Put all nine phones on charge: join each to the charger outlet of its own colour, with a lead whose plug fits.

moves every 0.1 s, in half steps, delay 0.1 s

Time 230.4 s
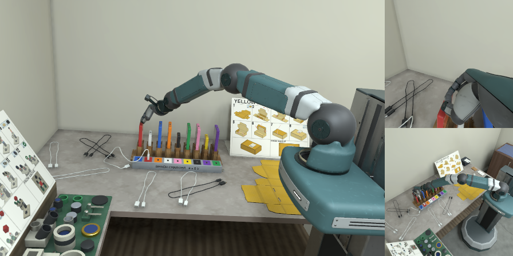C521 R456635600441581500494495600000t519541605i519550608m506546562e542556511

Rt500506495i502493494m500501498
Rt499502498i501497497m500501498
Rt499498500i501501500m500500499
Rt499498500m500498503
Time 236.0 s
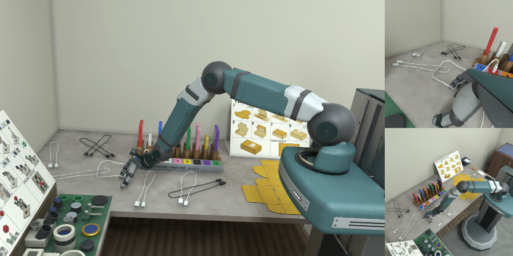C521 R449670530447581476473510596047t515504623i515590624m507543574e526552491

R498448499
R498452501
R500470500
hold
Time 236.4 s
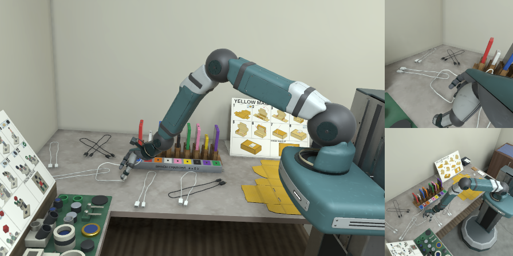C521 R449659530447581476473511596047t515504623i515590624m507543574e528543490

hold
hold
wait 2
R498500499
hold
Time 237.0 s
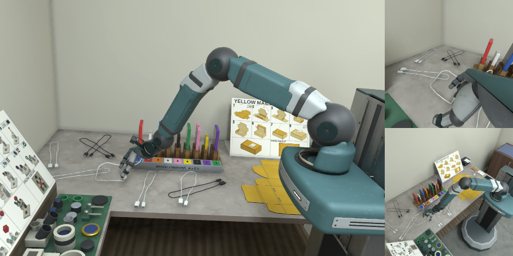C521 R449659530447581476473511596047t515504623i515590624m507543574e528542490

hold
hold
R500500506508490493500t501505495i501491488
R498500513517480489500t501510487i501488484
R497500518521476486500t501511484i501489485
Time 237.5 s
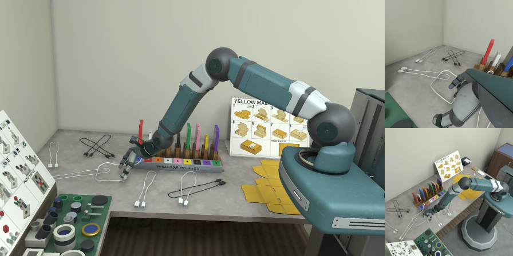C521 R449659530449583476470509595044t515506623i515587622m507543574e528542490

R499502517521476486500t500510487i501491493
R498502515521476487500t501510493i501492498
R498502515521476487500t500503498i500499499
R496500516519476486500t501510497i502491496m500500498
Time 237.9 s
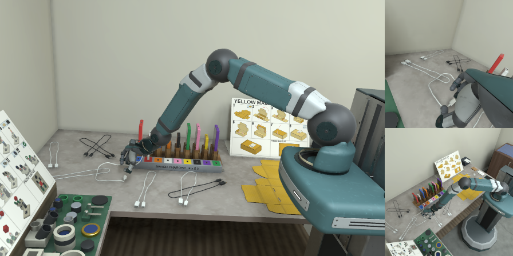C521 R449660534462591482453498588024t516519607i516573608m507543574e528543491

R498500515519476486500t500501500i500498500m500501500
R498500515521476487500t500501500
R498502515521476487500t500499501
R498502515519476486500t500507498i501491497m500500499
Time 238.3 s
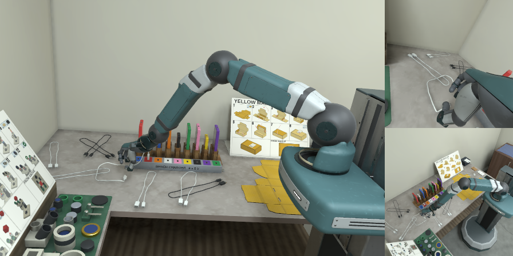C521 R449660538475596491437491577017t517524606i517568607m507544574e528544492

R500502515519476486500t500501500i500500501m500499500
R498502515519476486500i500501500
R500502515519476486500i499505502
R500502515519476488500
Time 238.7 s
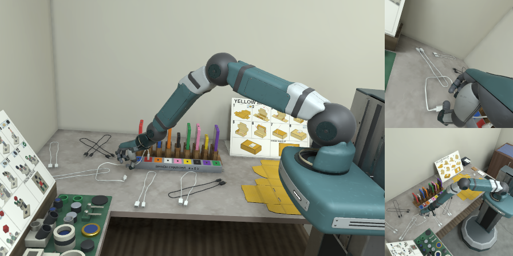C521 R449661542486599502423488563014t517526606i517567607m507543574e528546493

R500502515521476487500i500501500
R500502515521476486500
R500504515519476486500
R500504513519476486500
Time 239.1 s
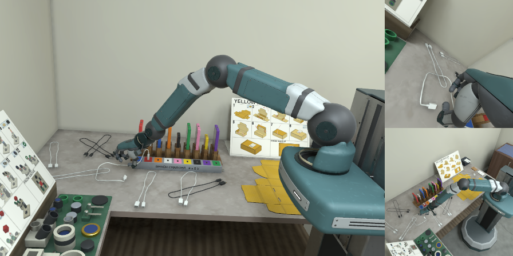C521 R449661545495599515412488546016t517525606i517569608m507543574e528548493

R500502515519476486500
R500502515519476486500
R501502512519478488500
R502502508512486492500
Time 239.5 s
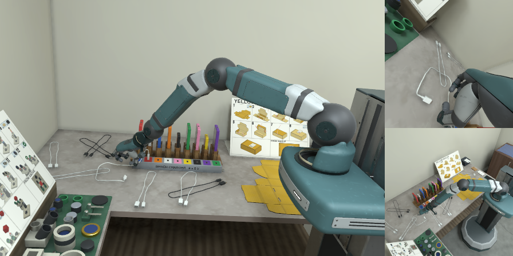C521 R449662549502596529404493527016t517525606i517569608m507543574e528550494

hold
hold
hold
Rt501505500i501495500
hold
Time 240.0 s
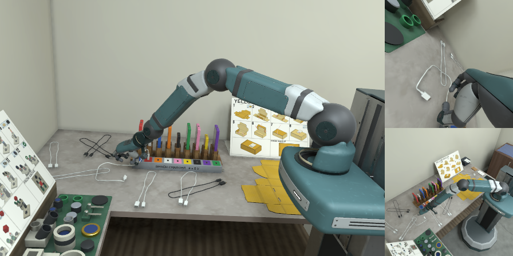C521 R450662550503594534402495521016t517525606i517569608m507543574e528550494

hold
Ri500495500
Rt500501500i500495500
Rt500497500i499500500
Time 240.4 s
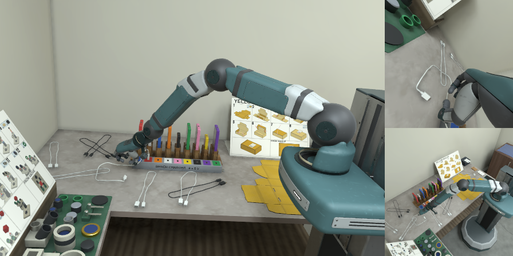C521 R450662550503594534402495521008t518530606i518563608m507543574e528550494

Rt500501499i500498499m500500499
Rt500503500i500499500m500501500
hold
Rt500504501
Rt500501499i500498499
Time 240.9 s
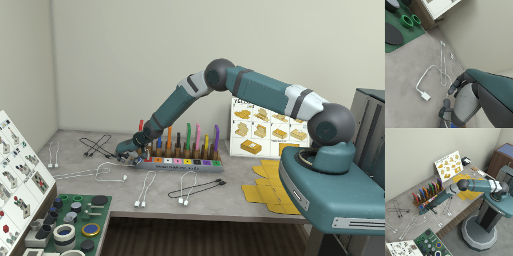C521 R450662550503594534402495521005t518532606i518561608m507544574e528550494

Rt500502500i500499500
Rt500501499i500498499
Rt501503499i501497499m500500497
R501508498505496503500t500499500i500499500m499500500
R503522491514490506500t500500501i500501501
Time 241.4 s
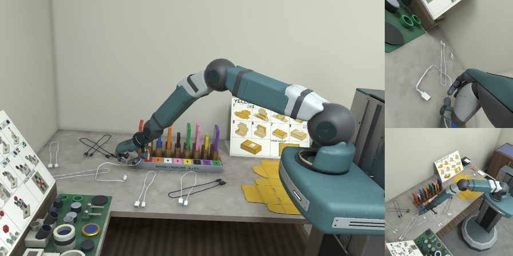C521 R450662550502594535402495521001t518535605i519558607m507544573e528550494

R507532488521486506500m500500502
R507534488525484507500
R507536488525486507500
R509534487523488508500
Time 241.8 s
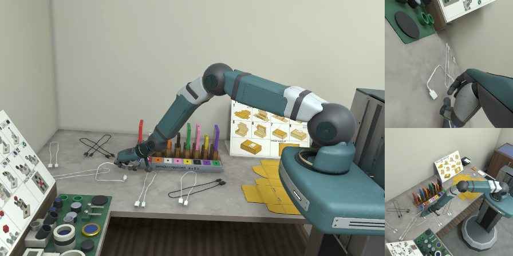C521 R451669548493587549401488509002t518534607i518559608m506544574e527554493

R505532490516490506500
R501530496509496502500
R496526499502498501500
R490516501
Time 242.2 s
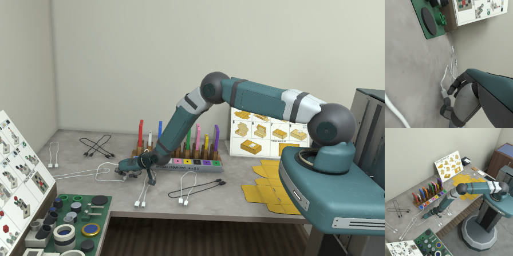C521 R451675547488581557401484502002t518534607i518560608m507544574e526560493

R487508500
R485506498499498498500
R485506498498496494500
R485508500500496492500
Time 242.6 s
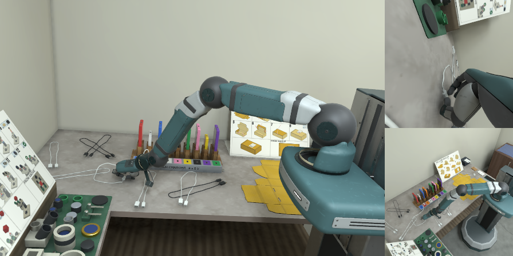C521 R448677547488581557401485501001t518534607i519558607m507544574e526564493

R485508500500496492500i499502502
R487506500499496490500
R490500501499494490500t500498500i499503501
R496500499501496489500t500497500i500502500
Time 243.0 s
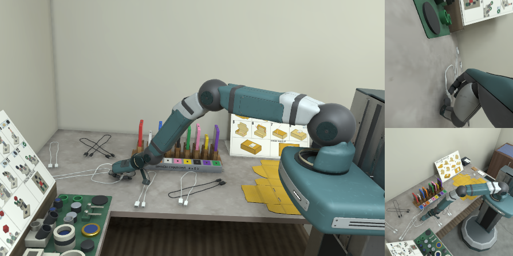C521 R445678547491582556400491497003t518534607i518560608m507544574e525566492

R498502501500496494500
Rt500499500i500500499
hold
hold
